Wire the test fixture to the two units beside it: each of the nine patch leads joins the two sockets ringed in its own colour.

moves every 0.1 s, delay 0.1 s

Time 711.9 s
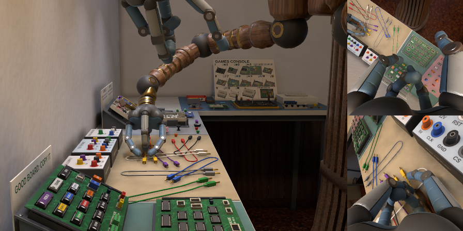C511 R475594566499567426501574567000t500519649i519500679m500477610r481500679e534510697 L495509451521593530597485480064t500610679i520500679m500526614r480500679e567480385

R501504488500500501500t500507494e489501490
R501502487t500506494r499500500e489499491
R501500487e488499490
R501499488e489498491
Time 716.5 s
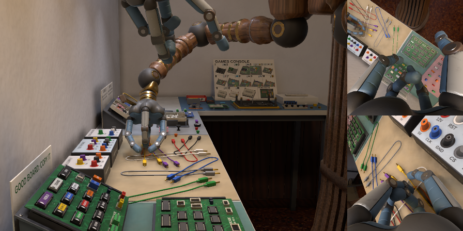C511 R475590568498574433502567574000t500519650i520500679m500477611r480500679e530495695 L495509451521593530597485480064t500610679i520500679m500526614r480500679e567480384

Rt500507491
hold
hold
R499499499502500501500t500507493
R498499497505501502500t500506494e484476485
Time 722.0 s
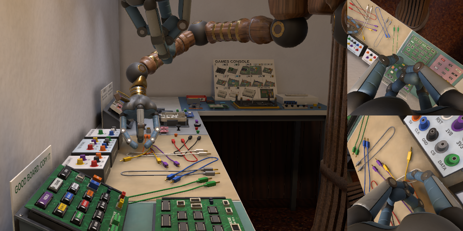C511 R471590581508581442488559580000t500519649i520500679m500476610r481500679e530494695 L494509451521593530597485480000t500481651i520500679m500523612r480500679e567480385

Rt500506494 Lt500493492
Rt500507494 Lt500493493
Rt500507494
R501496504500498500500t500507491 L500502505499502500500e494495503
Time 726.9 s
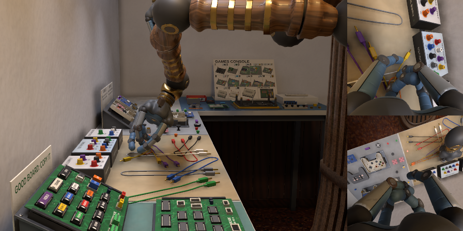C511 R488509667507599487412500452000t500520649i520500679m500476609r481500679e578461713 L468590571452574454447433449000t500481649i520500679m500523611r480500679e499485513

Rt500506494
Rt500506494 Lt500493493
Lt500493494
Rt500507493
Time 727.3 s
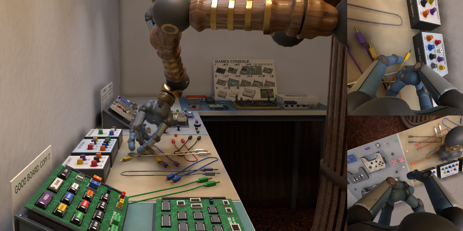C511 R488509667507599487412500452000t500519650i520500679m500476610r481500679e578461713 L468590571452574454447433448000t500481650i520500679m500524611r480500679e499485513

Rt500507491 L499499498t500493493
L493501493498500502500
L488504487495499504500t500493491
L488508487495499505500t500493490
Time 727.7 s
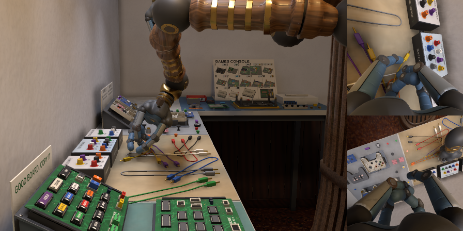C511 R488509667507599487412500452000t500520649i520500679m500477610r481500679e578461713 L466591569450572452448431450000t500481651i520500679m500523611r480500679e499486513

L489510490496500505500
Rt500506493 L495509494
Rt500506494 L500506498
Rt500506494 L501504499t500493493
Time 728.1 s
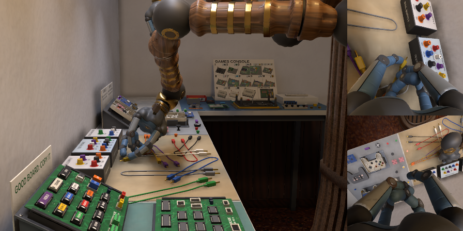C511 R488509667507599487412500452000t500519650i520500679m500476609r481500679e578461713 L462595565447567448452426453000t500481649i520500679m500524611r480500679e499489515

L501503499t500493494
Rt500507493 Lt500493494
Rt500507491
hold
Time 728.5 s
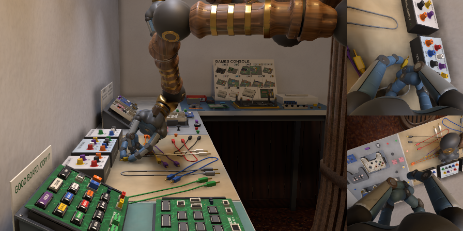C511 R488509667507599487412500452000t500519650i520500679m500477610r481500679e578461713 L462596565447567448452426453000t500481651i520500679m500523611r480500679e499490515

Lt500493490
Lt500493490i490500499r510500499
Li480500488r520500488
Rt500506493 Lt500493492i480500488r520500488
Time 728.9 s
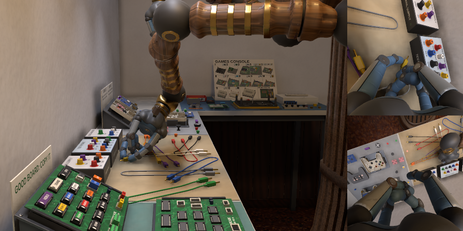C511 R488509667507599487412500452000t500520649i520500679m500476609r481500679e578461713 L462596565447567448452426453000t500481649i516500679m500523611r484500679e499490515

Rt500506494 Li480500487r520500487
Rt500506494 Lt500493493i481500487r519500487
Lt500493493
Lt500493494
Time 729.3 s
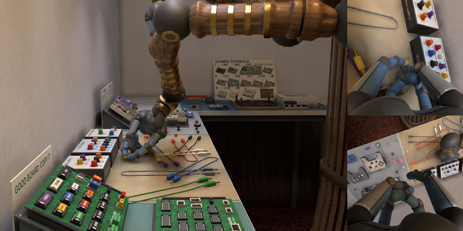C511 R488509667507599487412500452000t500519651i520500679m500476609r481500679e578461713 L462596565447567448452426453000t500481650i513500677m500524611r487500676e499490515

Rt500507491
Rt500507491 Lt500493493
hold
hold
Rt500506493 L501490499501499499500e501492503
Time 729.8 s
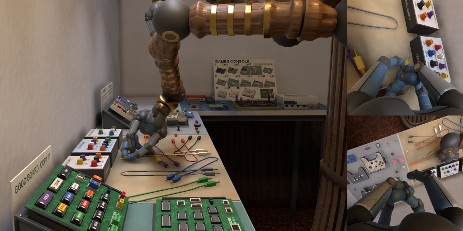C511 R488509667507599487412500452000t500520649i520500679m500476609r481500679e578461713 L462596565447567448452426453000t500481651i513500676m500523611r487500676e499490515

L501480499502497498500e500487498
Rt500506494 L501471500504493496500e499485491
Rt500506494 L500468500507490494500
Rt500506494 L500471500509488493500
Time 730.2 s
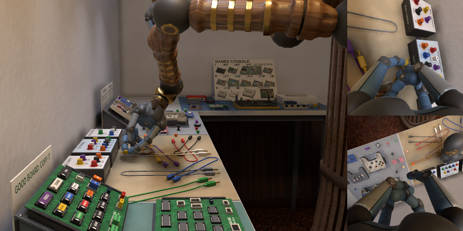C511 R488509667507599487412500452000t500519650i520500679m500476609r481500679e578461713 L462587565454572448452430446000t500481651i513500676m500523611r487500676e499483511

L500475499510486493500
Rt500507491 L500478499510486493500
L500481500511486493500
Rt500507491 L500483500511486494500e498499485
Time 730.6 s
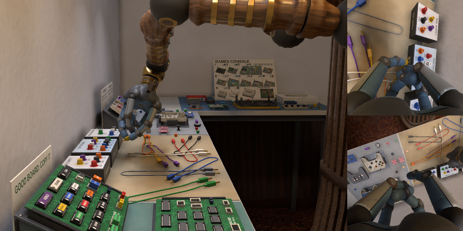C511 R488509667507599487412500452000t500520649i520500679m500477610r481500679e578461713 L462577566473583452458445428000t500481651i513500676m500523611r487500676e497480502

L499485499511486495500e499497484
Rt500506493 L498485499512486496500
L497486499512487496500
Rt500506494 L496487498512487496500
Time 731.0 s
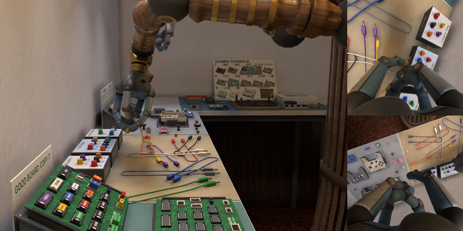C511 R488509667507599487412500452000t500520649i520500679m500476609r481500679e578461713 L462570566488592464472462412000t500481651i513500676m500523611r487500676e497479493

Rt500506494 L496488498513486497500
Rt500506494 L496488499513486498500
L496488499512486499500
Rt500507491 L496489499513486499500e501502478
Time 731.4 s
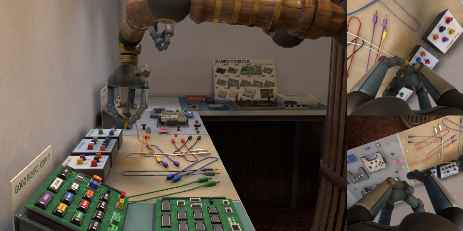C511 R488509667507599487412500452000t500519650i520500679m500477610r481500679e578461713 L460566567498598478488478403000t500481651i513500676m500523611r487500676e497480484

Rt500507491 L495489499513487500500
L495489498513487501500
L495490498513486501500
L495490499513486502500
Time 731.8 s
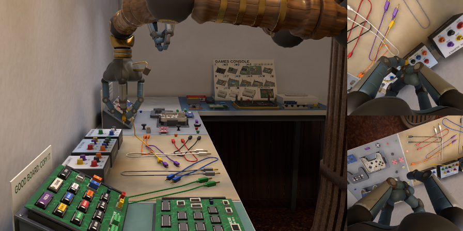C511 R488509667507599487412500452000t500520649i520500679m500476609r481500679e578461713 L457561568500600500512500401000t500481651i513500676m500523611r487500676e498482470

Rt500506493 L495491499513487503500
Rt500506494 L495491499512487504500e505505476
Rt500506494 L495491500512487504500e506505476
Rt500506494 L494491501512486504500e506506478
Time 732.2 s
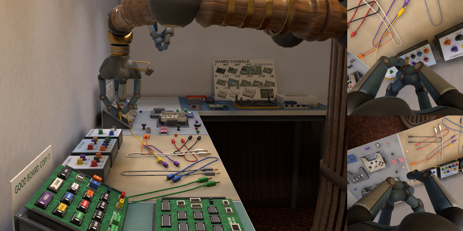C511 R488509667507599487412500452000t500519650i520500679m500476609r481500679e578461713 L454557568493598518532519407000t500481651i513500676m500523611r487500676e500483458

L494493500512486505500e506507479
Rt500507491 L494493500512487506500
Rt500507491 L494493501511487507500
L494494502511486507500
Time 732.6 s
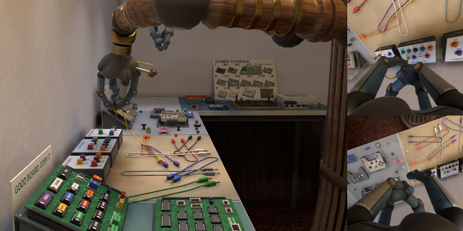C511 R488509667507599487412500452000t500520649i520500679m500477609r481500679e578461713 L451554570480593532548538421000t500481651i513500676m500523611r487500676e503486449

L493495503511486508500
L491496503510486508500
Rt500506493 L490497504509486508500e501507497
Rt500506494 L489500506509486509500
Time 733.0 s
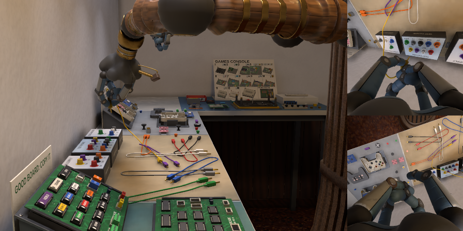C511 R488509667507599487412500452000t500520649i520500679m500476609r481500679e578461713 L447552571465585539557553437000t500481651i513500676m500523611r487500676e505489445

Rt500506494 L487503508508486510500
Rt500506494 L485510509507485510500
L484517509506486510500
Rt500507491 L487530508505488509500e496536516
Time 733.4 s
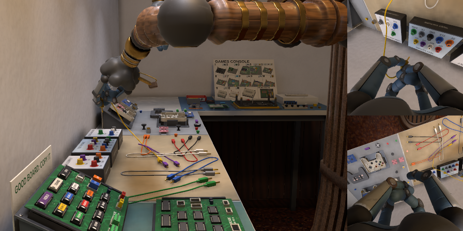C511 R488509667507599487412500452000t500519650i520500679m500477609r481500679e578461713 L438555576443573538561569460000t500481651i513500676m500523611r487500676e503499448

Rt500507491 L491539506504491507500e498538516
L495535503502495504500
L499525500500498502500
L501514498
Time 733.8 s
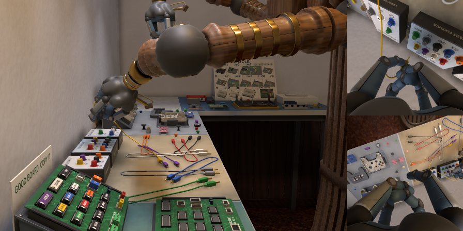C511 R488509667507599487412500452000t500520649i520500679m500476609r481500679e578461713 L434569578434566535559575470000t500481651i513500676m500523611r487500676e503512452

Rt500506493 L502505498
Rt500506494 L501501499
Rt500506494
Rt500506494 L501499499
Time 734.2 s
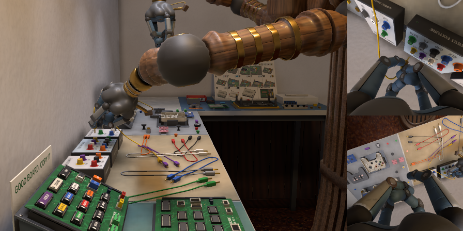C511 R488509667507599487412500452000t500519650i520500679m500476609r481500679e578461713 L434572578433566534559575470000t500481651i513500676m500523611r487500676e504513452

hold
Rt500507491
L502502499500499501500
Rt500507491 L503505500500498501500
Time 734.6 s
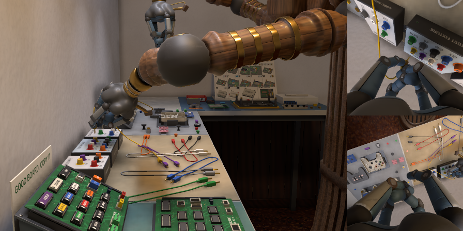C511 R488509667507599487412500452000t500520649i520500679m500477609r481500679e578461713 L434572578433566534559575470000t500481651i513500676m500523611r487500676e504514453

L503508500500498501500
Rt500506493 L501509499e499503505
L501507499e499501504
Rt500506494 L501503499e500503503
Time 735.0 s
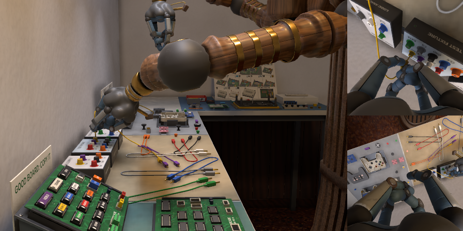C511 R488509667507599487412500452000t500520649i520500679m500476609r481500679e578461713 L434575578432565532559576471000t500481651i513500676m500523611r487500676e504516454

Rt500506494 L501503499
Rt500506494 L501503499
hold
Rt500507491
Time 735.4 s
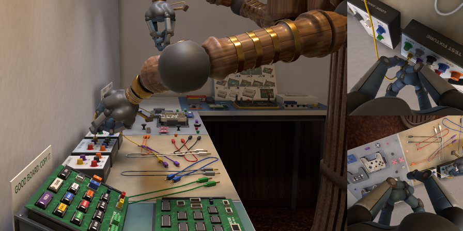C511 R488509667507599487412500452000t500519650i520500679m500477609r481500679e578461713 L434577578431565533558576471000t500481651i513499676m500523611r487499676e504517454

hold
Rt500507491
hold
Rt500506493 L501503499
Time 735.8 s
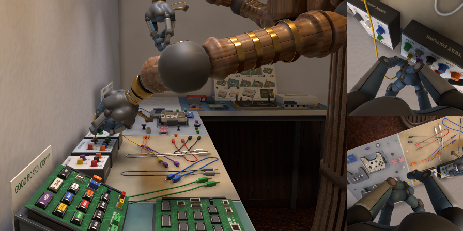C511 R488509667507599487412500452000t500520649i520500679m500476609r481500679e578461713 L434577578431565533558576471000t500481651i513499676m500523611r487499676e504517454

L501506499
Rt500506494 L500508499
Rt500506494 L500508499
Rt500506494 L501510499
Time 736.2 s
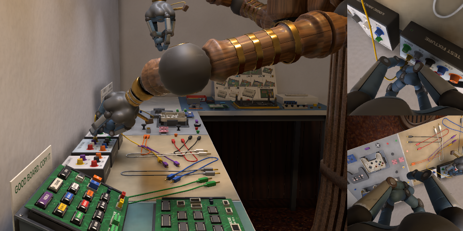C511 R488508667507599487412500452000t500519650i520500679m500476609r481500679e578461713 L434579578431565533558576471000t500481651i513498676m500523611r488498676e504519454

L500512499
Rt500507491 L499512500
L500510500
Rt500507491 L500510500
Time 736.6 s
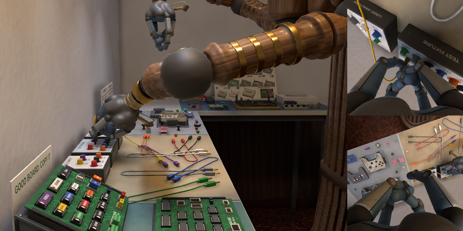C511 R488508667507599487412500452000t500520649i520500679m500477609r481500679e578461713 L435581578431565533558576471000t500481652i512495675m500523610r487495675e505521454

L499508499499500499500
Rt500506493 L499504499t500493490
L499501500e498496502
Rt500506494 Le498497503
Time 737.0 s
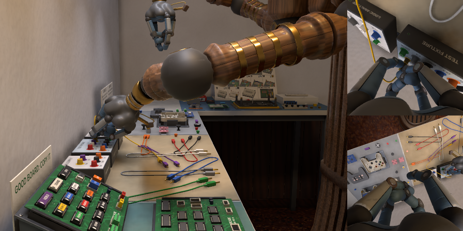C511 R488509667507599487412500452000t500520649i520500679m500476609r481500679e578461713 L435581578431565533558576471000t500481650i512495675m500523611r487495675e505520454

Rt500506494 Li482504489r519504488
Rt500506494 L501503499i482503489
hold
Rt500507491 Lt500493494i503501499r497501499
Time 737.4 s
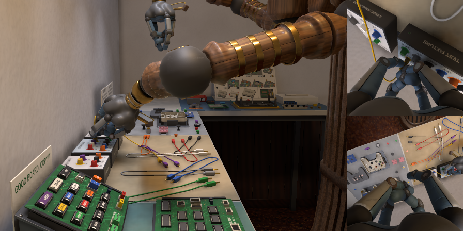C511 R488509667507599487412500452000t500519650i520500679m500477609r481500679e578461713 L434581578431565532558576471000t500481650i512496675m500524610r487496675e504519454

Li510500500r490500500
Rt500507491
Li510500500r490500500
Rt500506493 Lt500489484i506500499r494500499
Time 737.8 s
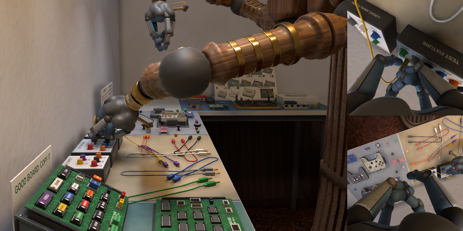C511 R488509667508599487412500452000t500520649i520500679m500476609r481500679e578461713 L434582578432565532559576471000t500481650i520496675m500523611r479497675e504520454

Lt500487482i502500499r498500499
Rt500506494 Lt500489484i499501501r501501501
Rt500506494 Lt500492489i496502502r505502502
Rt500506494 Lt500494492i494503501r507502501
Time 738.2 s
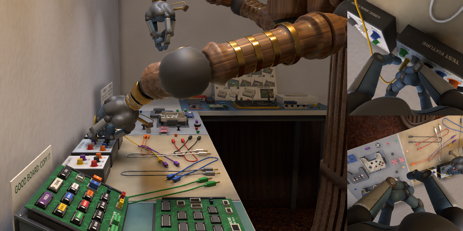C511 R488509667507599487412500452000t500519650i520500679m500476609r481500679e578461713 L434582578432566532559576471000t500479648i523497675m500523610r476497675e504520454

Lt500494494i496502502r505502502
Rt500507491 Li499501503r504502502
Lt500494494r499502503
Lt500493493r497503503
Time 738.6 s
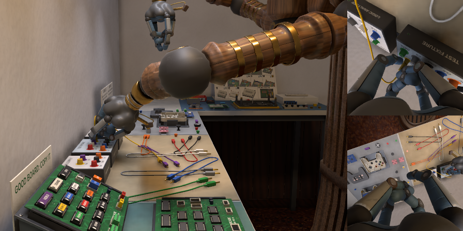C511 R488509667507599487412500452000t500520649i520500679m500477609r481500679e578461713 L434582578432565532559576471000t500481650i520499678m500524610r482499678e504520454

R501500498 L502499499t500492491r495503503
R501505491501504499500 L506493496t500492490r494504503
R501511483502508497500t500506493 L512485493500500499500t500493490r494504502
R500517475503512496500t500506494e485494494 L518476490499500496500t500493491r495503500e498479491
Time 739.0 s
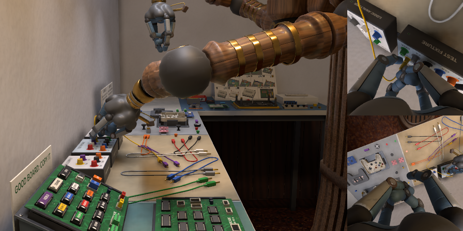C511 R488511665508599487410502456000t500520649i520500679m500476609r481500679e578461713 L436580577432566532559575470000t500480649i520499679m500523610r478501680e505519454

R500521470503515495500t500506494e481492492 L522469486497501493500i500501500r501499499
R500523468503516495500t500506494 L523467480496501490500t500493493r504498498
R500523467503516495500 L523469473496501488500
R500524467503516494500t500507491 L521471466497500488500t500494493r503498499
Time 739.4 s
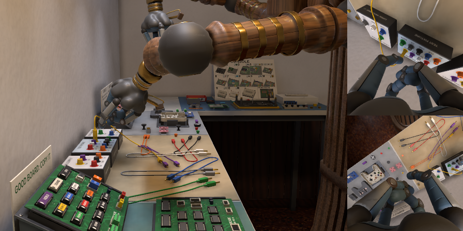C511 R487520652514599490403511477000t500519650i520500679m500477609r481500679e570458710 L446567570440574530566567467000t500481650i520500679m500524610r478501679e504508447

R499524467502517494500e472500489 L519474462498500489500t500494494r502499500e512474470
R499524467501517494500e473501489 L518476460499500490500e515476469
R500524467501516494500e472504489 L517477458499499490500e517479469
R500524467500516494500e472507489 L517477458499499490500t500493491e518482470
